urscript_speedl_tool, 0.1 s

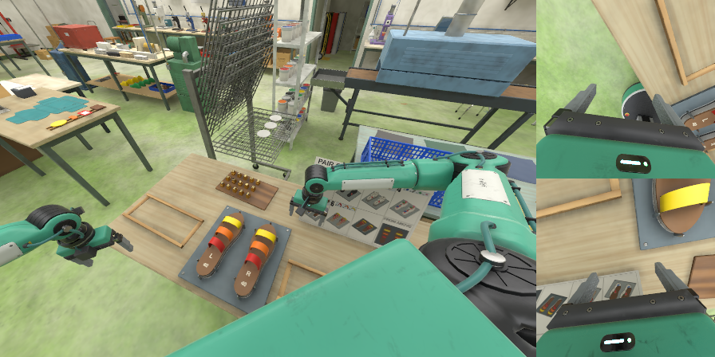R 147 609 378, -1 100 -4, -92 0 39, 105. L -518 595 227, 0 100 0, 91 0 41, 105. Base. Head -23 46. Camera 1527, 0 72 70, 100 0 0

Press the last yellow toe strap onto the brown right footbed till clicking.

speedl(in_tool([-0.009, -0.010, 0.054, 0.01, -0.09, 0.00]), a=5) # right
rq_move(12) # right
speedl(in_tool([0.000, 0.000, 0.000, 0.00, 0.00, 0.00]), a=5) # left
rq_move(12) # left
set_base([0.000, 0.000, 0.00])
set_head([0.00, 0.00])
